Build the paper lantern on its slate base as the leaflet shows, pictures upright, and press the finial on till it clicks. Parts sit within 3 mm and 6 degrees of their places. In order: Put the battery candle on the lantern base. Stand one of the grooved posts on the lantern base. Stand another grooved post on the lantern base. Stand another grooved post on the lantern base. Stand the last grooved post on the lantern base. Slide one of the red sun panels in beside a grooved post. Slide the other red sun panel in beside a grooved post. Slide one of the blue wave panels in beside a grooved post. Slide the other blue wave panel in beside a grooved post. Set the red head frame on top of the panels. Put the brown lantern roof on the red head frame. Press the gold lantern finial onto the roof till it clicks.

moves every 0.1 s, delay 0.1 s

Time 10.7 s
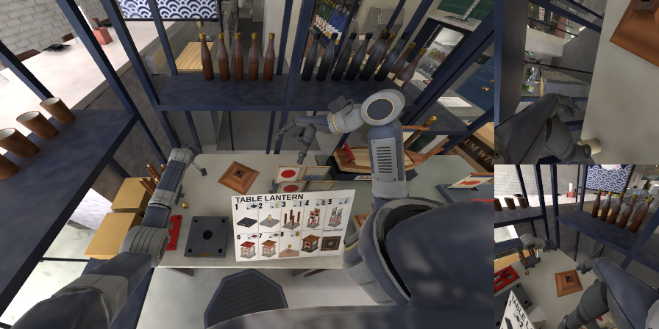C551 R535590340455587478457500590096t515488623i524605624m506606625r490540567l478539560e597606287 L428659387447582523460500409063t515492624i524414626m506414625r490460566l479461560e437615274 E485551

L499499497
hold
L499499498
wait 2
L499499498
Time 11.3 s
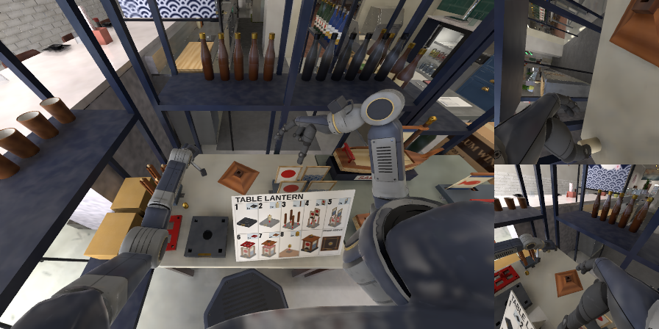C551 R535590340455587478457500590096t515488623i524605624m506606625r490540567l478539560e597606287 L428659386447582523460500409063t515492624i524414626m506414625r490460566l479461560e437615274 E485551

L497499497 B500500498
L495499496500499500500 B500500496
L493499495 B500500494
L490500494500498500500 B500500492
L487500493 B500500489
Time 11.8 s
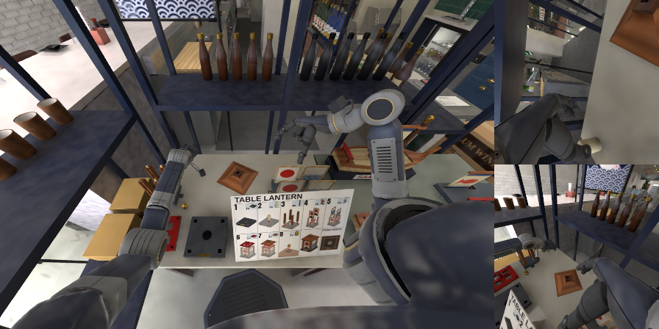C551 R535590340455587478457500590096t515488623i524605624m506606625r490540567l478539560e598606287 L425659385447582522461500408063t515492624i524414626m506414625r490460566l479461560e436616273 E485551

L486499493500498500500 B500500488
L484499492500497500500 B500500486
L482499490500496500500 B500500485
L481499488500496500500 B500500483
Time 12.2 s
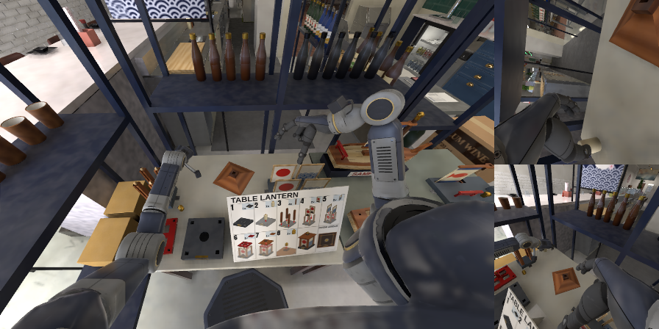C551 R535590340455587478457500590096t515488623i524605624m506606625r490540567l478539560e598606287 L419659382446582520464499407063t515492624i524414626m506414625r490460566l479461560e435617270 E485551

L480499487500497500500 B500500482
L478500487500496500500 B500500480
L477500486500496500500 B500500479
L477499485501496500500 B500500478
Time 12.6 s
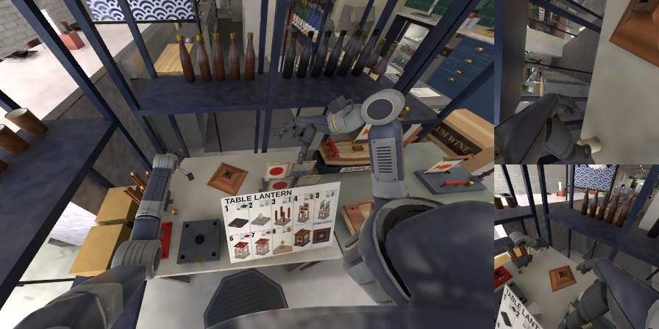C551 R535590340455587478457500590096t515488623i524605624m506606625r490540567l478539560e598606286 L410659377445582517470500405063t515492624i524414626m506414625r490460566l479461560e433620266 E485551

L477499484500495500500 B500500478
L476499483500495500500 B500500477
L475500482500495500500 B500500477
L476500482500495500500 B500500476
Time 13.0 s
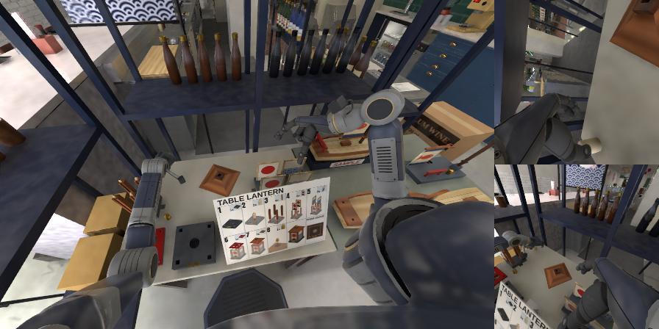C551 R535590340455587478457500590096t515488623i524605624m506606625r490540567l478539560e598606286 L399659370444582513477500403063t515492624i524414626m506414625r490460566l479461560e431622262 E485551

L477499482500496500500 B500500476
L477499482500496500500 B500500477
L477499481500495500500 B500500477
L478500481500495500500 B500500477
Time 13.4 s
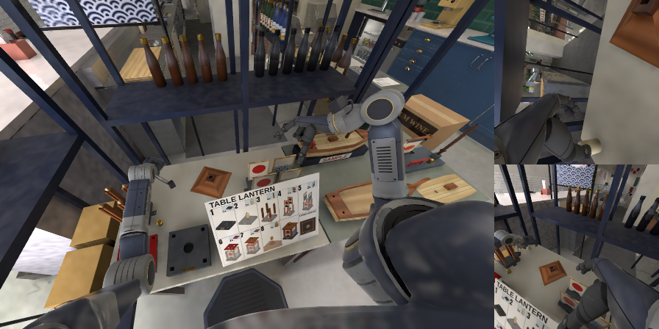C551 R535590340455587478457500590096t515488623i524605624m506606625r490540567l478539560e598606286 L389659362444582510483500401063t515492624i524414626m506414625r490460566l479461560e430624257 E485551

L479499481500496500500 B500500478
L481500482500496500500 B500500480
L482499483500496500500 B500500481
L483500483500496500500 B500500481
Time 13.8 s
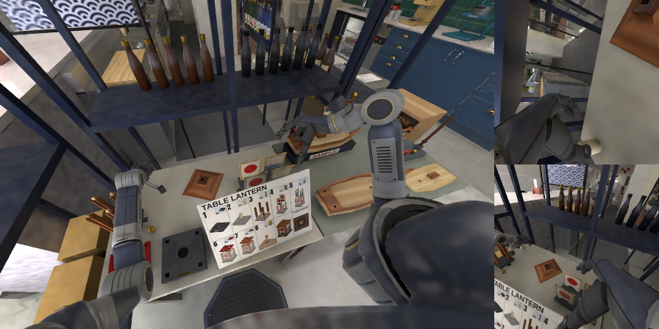C551 R535590340455587478457500590096t515488623i524605624m506606625r490540567l478539560e598606287 L380659354443582506490500401063t515492624i524414626m506414625r490460566l479461560e430626253 E485551

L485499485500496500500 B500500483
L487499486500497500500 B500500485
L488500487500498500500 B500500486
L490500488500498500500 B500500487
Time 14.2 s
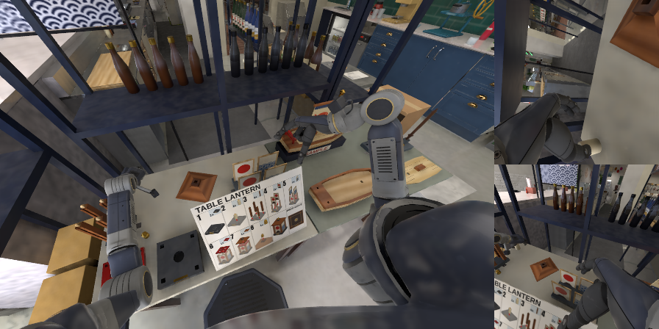C551 R535590340455587478457500590096t515488623i524605624m506606625r490540567l478539560e598606287 L374659348443582503495500400063t515492624i524414626m506414625r490460566l479461560e430627250 E485551

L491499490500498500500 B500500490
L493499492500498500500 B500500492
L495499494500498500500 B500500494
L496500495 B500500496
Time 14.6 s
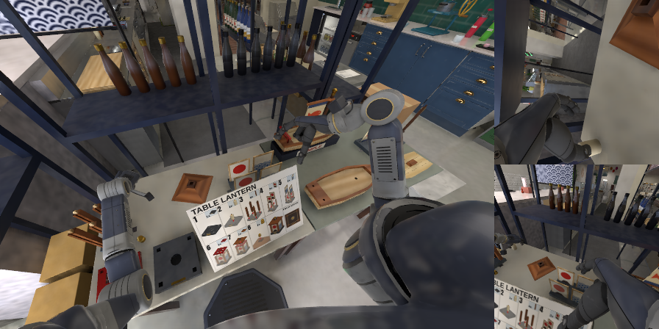C551 R535590340455587478457500590096t515488623i524605624m506606625r490540567l478539560e598606287 L370659344443582501498500400063t515492624i524414626m506414625r490460566l479461560e430627249 E485551

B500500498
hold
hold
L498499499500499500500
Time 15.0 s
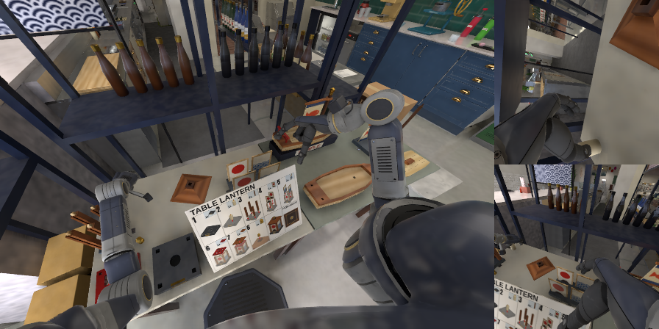C551 R535590340455587478457500590096t515488623i524605624m506606625r490540567l478539560e598606287 L370659343443582501498500400063t515492624i524414626m506414625r490460566l479461560e430627248 E485551

L490496500500495500500
L481492501500490500500
L469490502500483500500
L460491503500478500500
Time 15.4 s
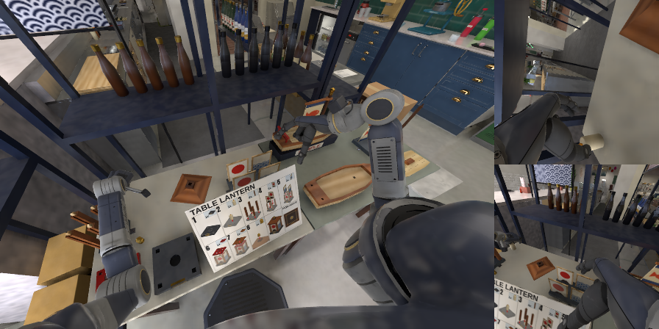C551 R535590340455587478457500590096t515488623i524605624m506606625r490540567l478539560e597606288 L361656344444582492514500401063t515492624i524414626m506414625r490460566l479461560e427624254 E485551

L459496504500477500500
L462503503500478501500
L472507501500483501500
L484508499500489501500
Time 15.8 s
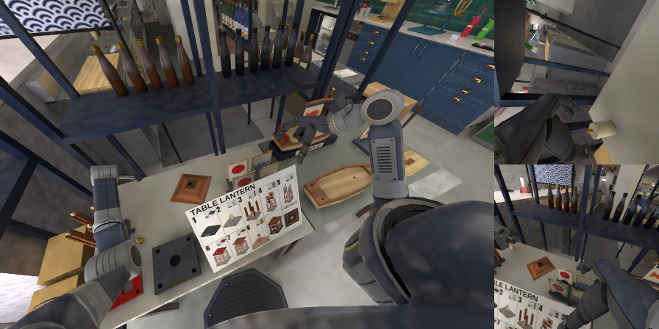C551 R535590340455587478457500590096t515488623i524605624m506606625r490540567l478539560e598606287 L346657344449582474544499410063t515492624i524414626m506414625r490460566l479461560e421615266 E485551

L492505499501494501500
L497502499501497500500
L499501498500499500500
hold
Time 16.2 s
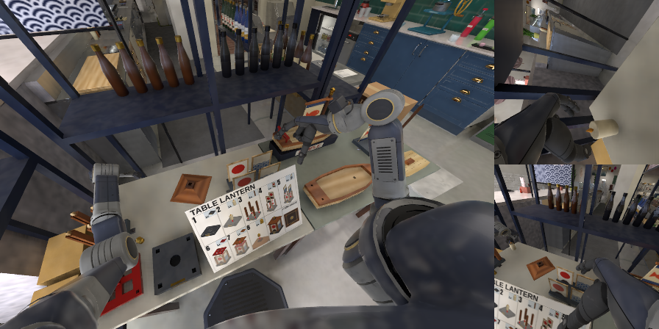C551 R535590340455587478457500590096t515488623i524605624m506606625r490540567l478539560e598606287 L343659344450582471550500413063t515492624i524414626m506414625r490460566l479461560e419613268 E485551

hold
hold
L500499499
hold
L501499500
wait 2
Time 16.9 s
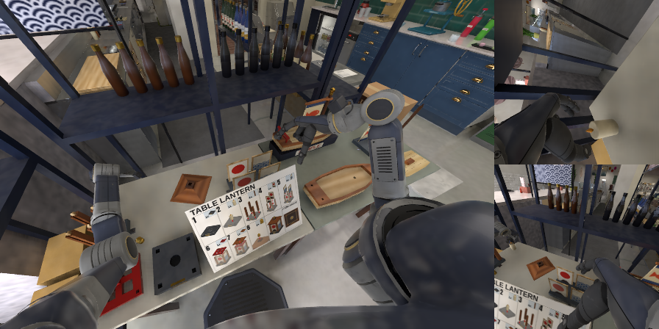C551 R535590340455587478457500590096t515488623i524605624m506606625r490540567l478539560e598606287 L343659344450582472550500413063t515492624i524414626m506414625r490460566l479461560e419613268 E485551

hold
L498508497t500495500i500504500m500505500
L496517495
L494522493t500495500i500504500m501505500
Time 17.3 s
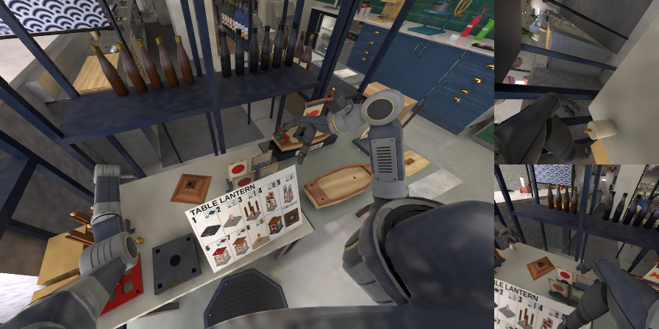C551 R535590340455587478457500590096t515488623i524605624m506606625r490540567l478539560e598606287 L342663344450582471550500413056t515489625i524417626m506418625r490460566l479461560e419613268 E485551

L494523493t500496500i500505500m501504500
L495522494i500502500m500502500
L496518495t501486498i500507499m500507498r500500498l500500498
L498510497t500497500i500502500m500502500r499500500l500501500
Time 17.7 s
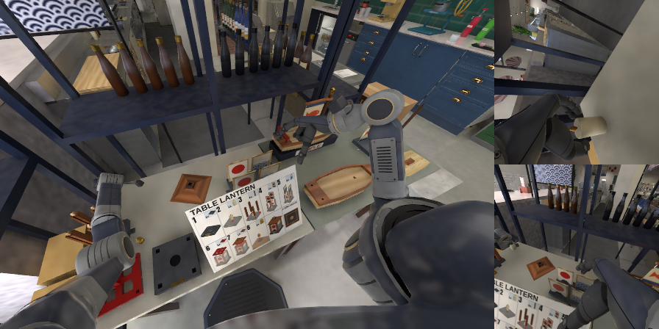C551 R535590340455587478457500590096t515488623i524605624m506606625r490540567l478539560e598606287 L340672342450582471550500413045t516482624i524422625m506423625r490460566l479461559e418612268 E485551

Lt499502500m500499500
Li500498500m500497501r500500501l500500501
hold
Lt500496500i500505500m500504500
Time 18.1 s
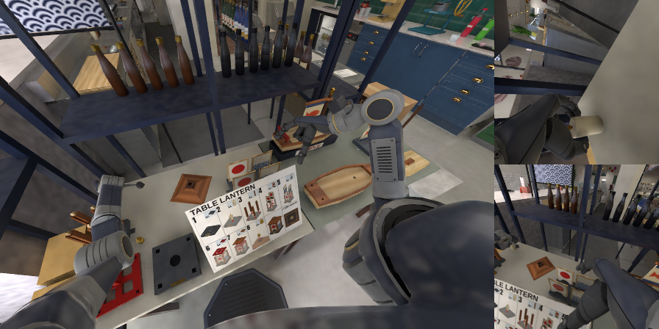C551 R535590340455587478457500590096t515488623i524605624m506606625r490540567l478539560e598606287 L340673342450582472550500413047t515484624i524422625m506422625r490460566l478461560e417612268 E485551

Lt500495500i500505500m500505500
Lt500495500i500505500m500505500
L500499498t500496500i500505500m500505500
Lt500496500i500505500m500505500
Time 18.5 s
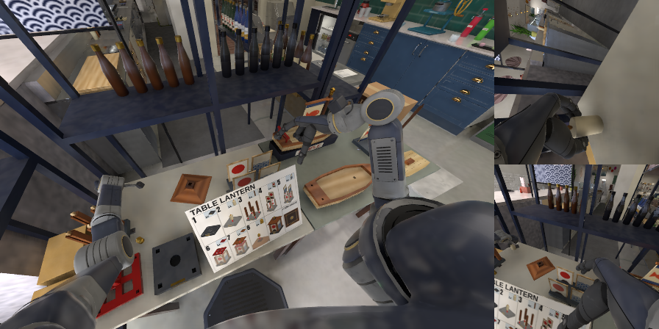C551 R535590340455587478457500590096t515488623i524605624m506606625r490540567l478539560e598606287 L340673341450582472549500413035t515479624i524428625m506428625r490460566l478461560e417612268 E485551

Lt500499500i500501500m500505500
Lt500501500i500499500m500505500
Lt500496499i500503499m500501499
Lt501491498i500505499m500502499r500500498l501500498
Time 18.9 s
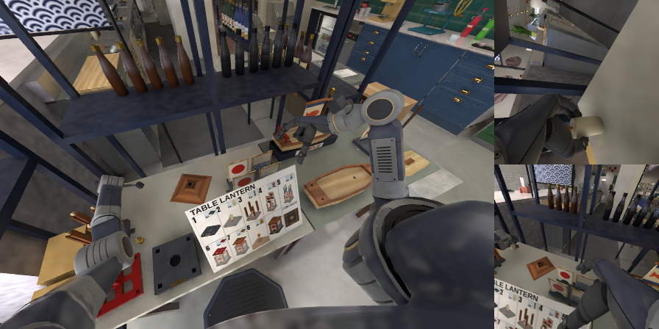C551 R535590340455587478457500590096t515488623i524605624m506606625r490540567l478539560e598606287 L340673341450582472550500413034t515479624i524429625m506432626r490460566l478461560e417612268 E485551

Lr500500497
L501498499t501492499r500500497l501500497
L503490499500502500500r500500497
L507481498500505500500i499505499r500500497l500500498
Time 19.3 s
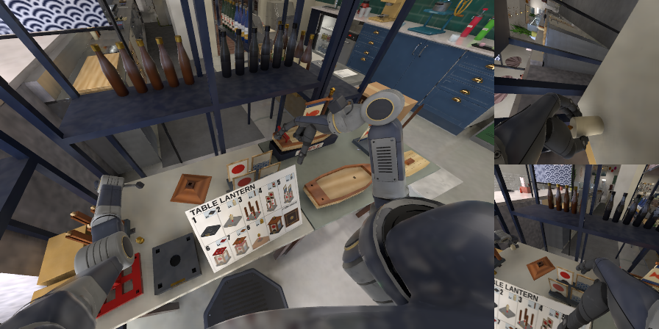C551 R535590340455587478457500590096t515488623i524605624m506606625r490540567l478539560e598606287 L341672341450582472548500412032t515477624i524429625m507431625r490460563l479461557e418613267 E485551

L517474495500511500500m500503499r500500497l500500498
L528472493500518500500t501492498m500504498r500500497l500499498
L539476491500522500500t501491498i499506499r500499497l501499498
L547482491500524500500t501490498l501499498
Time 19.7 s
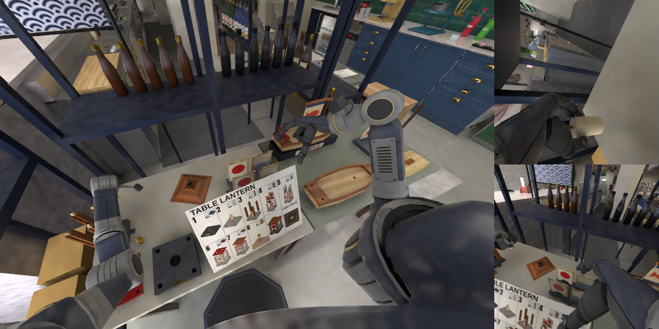C551 R535590340455587478457500590096t515488623i524605624m506606625r490540567l478539560e598606287 L352661340444582485526500403031t515477624i524430625m507432625r490460559l479460554e425623255 E485551

L549488491500523500500r500499498l500499498
L546493493500521500500
L535498495499515499500
L522499496499509499500r499499499l500499499
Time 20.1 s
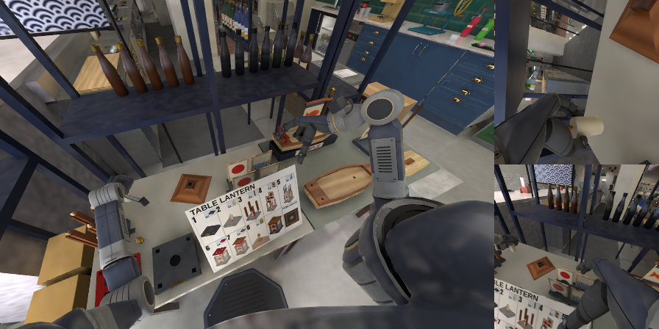C551 R535590340455587478457500590096t515488623i524605624m506606625r490540567l478539560e597606288 L371657338442582503496500400031t515477624i524430625m507432625r490459557l479459552e433629244 E485551

L512500498500505500500
L505500499500503500500
Lr500499499
L500499499500500499500
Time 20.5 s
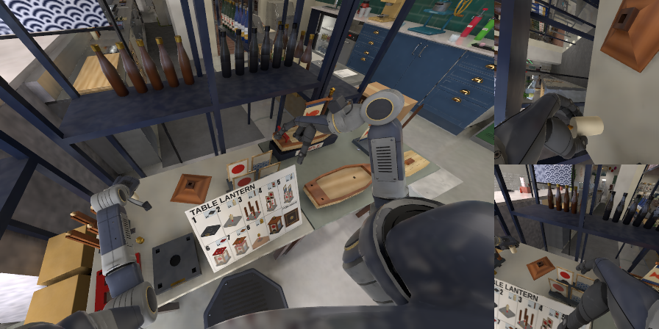C551 R535590340455587478457500590096t515488623i524605624m506606625r490540567l478539560e597606287 L374657337442582505490500400031t515477624i524430625m507432625r490458556l478458551e434630242 E485551

hold
hold
hold
L502500501 B500500502
L504500503500501500500 B500500504
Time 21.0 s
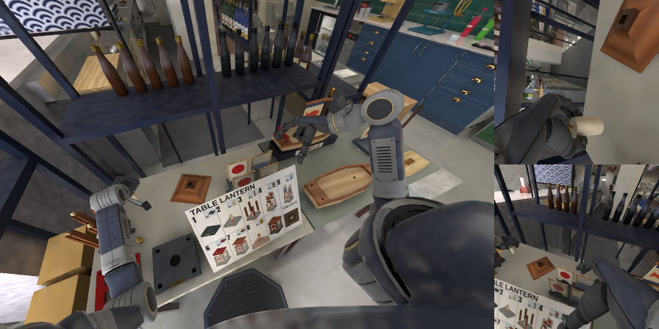C551 R535590340455587478457500590096t515488623i524605624m506606625r490540567l478539560e597606287 L374657338443582505491500400031t515477624i524430625m507432625r490457556l478458551e434630242 E485551

L505499504500502500500 B500500506
L506499506500502500500 B500500508
L508499508500502500500 B500500510
L510499510501502500500 B500500512
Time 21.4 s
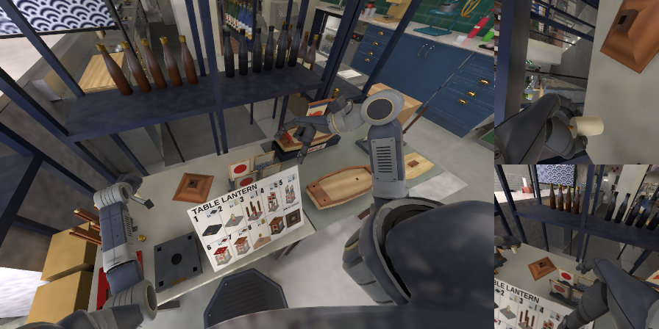C551 R535590340455587478457500590096t515488623i524605624m506606625r490540567l478539560e597606287 L377657341443582507488500401031t515477624i524430625m507432625r490457556l478458551e434629244 E485551

L512499511501503500500 B500500514
L514500512500503500500 B500500515
L515500513500504500500 B500500517
L516499514500504500500 B500500518
